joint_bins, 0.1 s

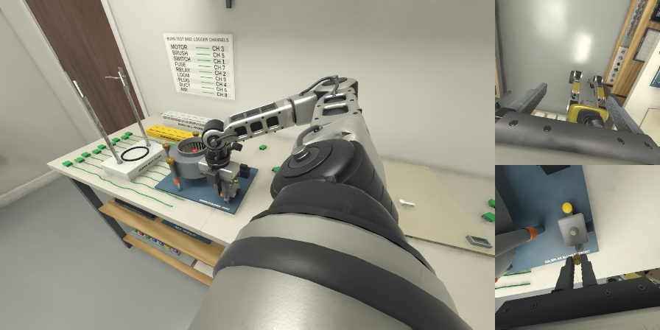R joints 50 93 -68 119 -97 73 118, 311 -408 73, 0 0 -100, -100 0 0, 14. L joints 155 41 -111 105 -38 102 -119, 299 164 442, 0 0 -100, 0 -100 0, 110. Torso joints 408. Base. Head -66 38. Camera 75 -79 493, 32 -72 -61, -91 -41 0

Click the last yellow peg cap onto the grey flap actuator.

126 131 126 127 128 124 125 0 128 128 128 128 128 128 128 255 128 128 128 128 128 128
